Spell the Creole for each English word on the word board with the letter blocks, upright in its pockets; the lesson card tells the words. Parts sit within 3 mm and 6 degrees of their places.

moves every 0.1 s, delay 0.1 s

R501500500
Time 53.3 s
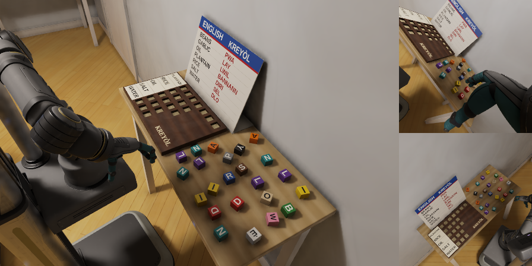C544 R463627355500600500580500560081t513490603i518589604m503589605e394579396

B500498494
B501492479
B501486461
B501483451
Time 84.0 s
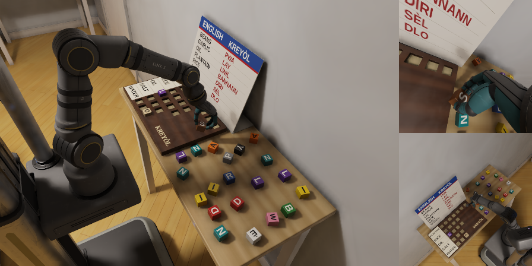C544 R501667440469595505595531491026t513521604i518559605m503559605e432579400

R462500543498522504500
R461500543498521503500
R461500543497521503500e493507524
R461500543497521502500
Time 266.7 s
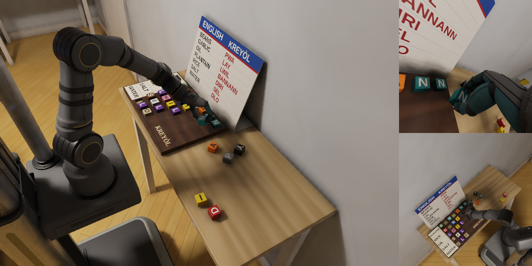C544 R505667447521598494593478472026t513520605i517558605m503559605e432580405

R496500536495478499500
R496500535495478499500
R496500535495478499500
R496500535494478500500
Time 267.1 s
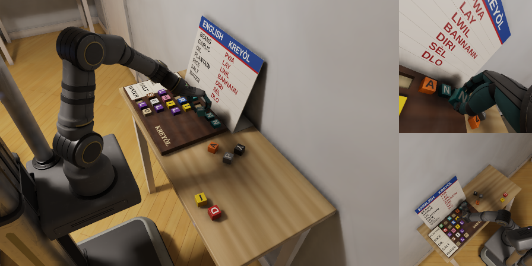C544 R504667460524597493597476501026t513520605i517558605m503559605e433581408

R496500535494478500500
R496501535494478500500
R496504535494479499500
R496507534495481499500
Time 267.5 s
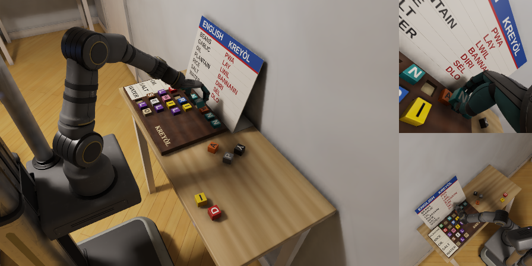C544 R502668473526596492593477529026t513520605i517558605m503559605e435583412

R496511531496484500500
R498514521498490500500
R499515510
R500511503
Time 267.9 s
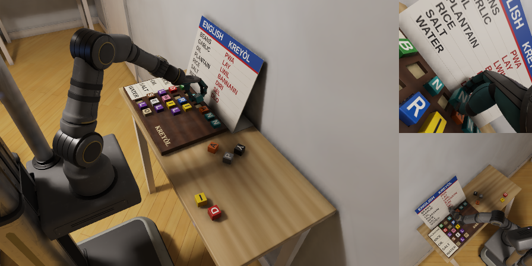C544 R501672483528596492586478546026t513520605i517558605m503559605e437586417

R501506500
R501502499500500500500
hold
hold
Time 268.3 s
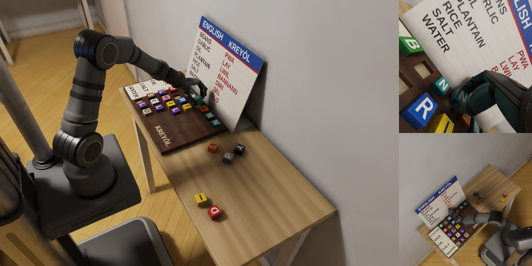C544 R501675484529596492586478547026t513520605i517558605m503559605e437587417

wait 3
R501500499
hold
hold
R501503498500501501500
R500507498
R500507499501501501500
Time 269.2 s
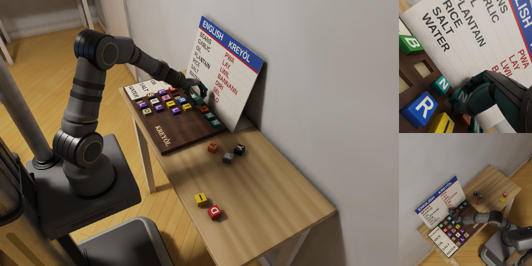C544 R501676483528596492586479546026t513520605i517558605m503559605e438587418

R499504500
R498502500
R497501500500501501500
R499502499501501504500
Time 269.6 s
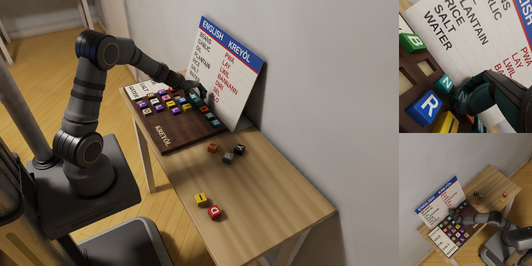C544 R500677483527596493587479545026t513520605i517558605m503559605e438588418

R502503499502500507500
R505505498504500513500
R507505497505500517500
R506503497504500514500
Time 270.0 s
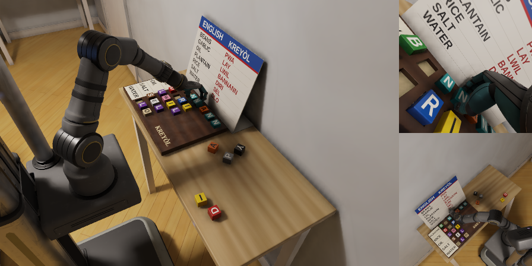C544 R501679483514599496589489544026t513520604i517558606m503559605e441588417

hold
hold
hold
R502501499502500505500t500508498i500494498m500498499
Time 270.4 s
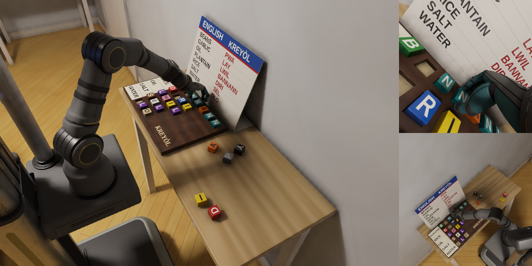C544 R501679483508600498589494544026t513520604i517558605m503559605e442588415

R504503499503500508500t500503500i500498500m500499500
R504503498503500508500t500499500i500501500m500501500
R502501499t500499500i500501500
Rt500499500i500502500m500502500
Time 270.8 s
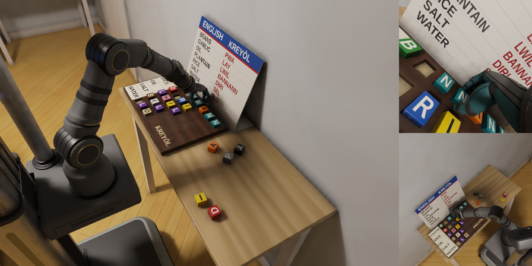C544 R502680483500600501590500544029t513518605i518559606m503560605e445588414

Rt500498500i500503500m500503500
Rt500496500i500504500m500504500
R500499499i500504500m500502500
R500494499i500502500
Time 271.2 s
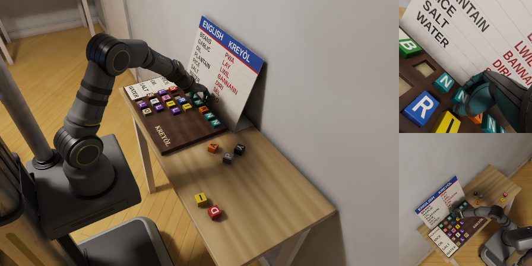C544 R502680483499600501590500544036t512515605i518563606m503564605e446588414

R500488498t500499500
R501481494500502500500
R501478487500504500500
R501480473500510500500
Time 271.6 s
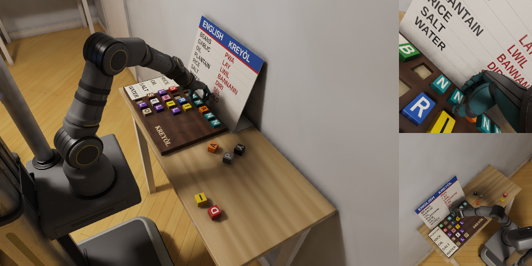C544 R502675481500600501590500543037t512514605i518564606m503564605e445587412

R501485459500516500500
R502490449499521501500
R502494445499523501500
R502497444499523501500
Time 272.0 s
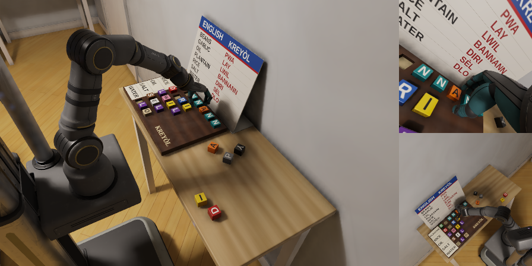C544 R502670464499600501598500521037t512514605i518564606m503564605e437581403

R502499443499523500500
R502500443499523500500
R502500443499523500500
R502500443499523500500
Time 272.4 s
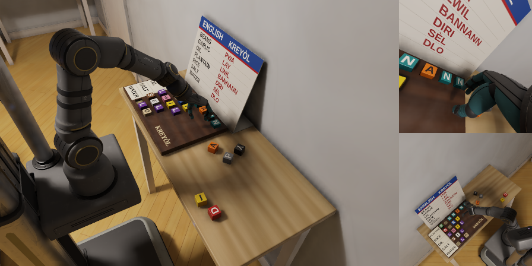C544 R502670444500600501600500492037t512514605i518564606m503564605e431578397

R502500443499523500500
R502500444499523501500
R502500444500523501500
R502501444499523500500
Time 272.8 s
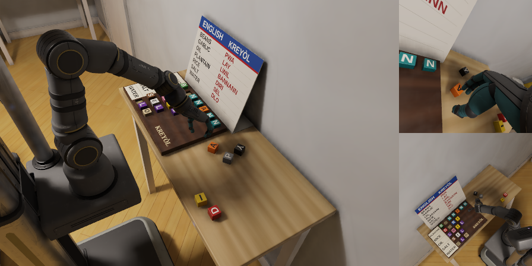C544 R503670423500600501593501464037t512514605i518564606m503564605e427577392

R502500444499523500500
R502500444499523500500
R502500444499522500500
R502500444499522500500
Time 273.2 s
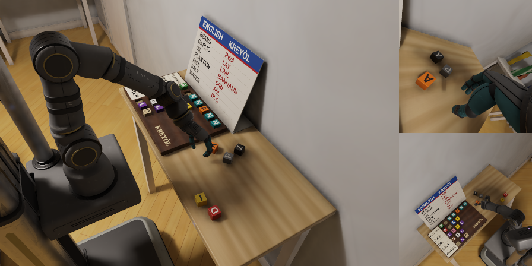C544 R503670403500600501579500439037t512514605i518564606m503564605e424576388

R502501444499522500500
R502502444500523500500
R501505445500523500500
R501511450499523500500
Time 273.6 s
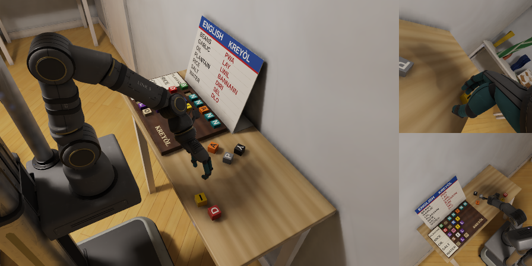C544 R503671382500600501558501419037t512514605i518564606m503564605e425576387

R501516458499522500500
R502518472499518500500
R501517484499514500500
R501512493
